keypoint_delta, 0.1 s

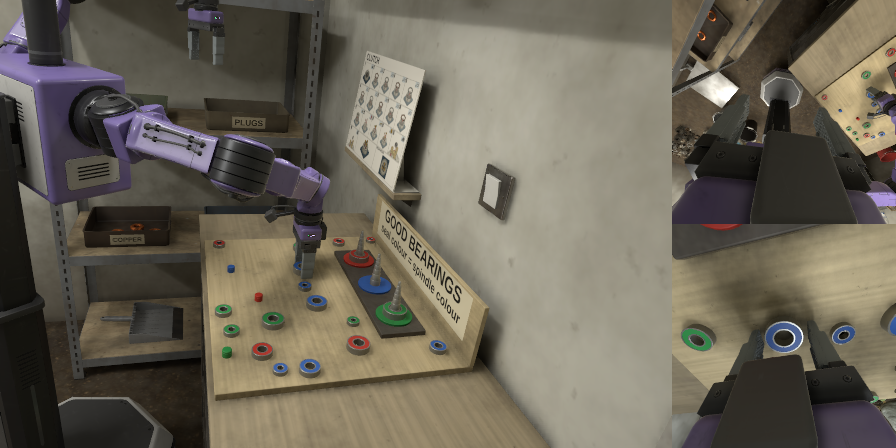R -18 592 1070, 0 100 0, 27 0 -96, 64. L -348 165 1439, 0 100 0, 78 0 -63, 94. Base. Camera 1481, 4 40 91, 99 -11 0

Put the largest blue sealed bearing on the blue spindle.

R500500500507500477494500523 L500500500 B500500500
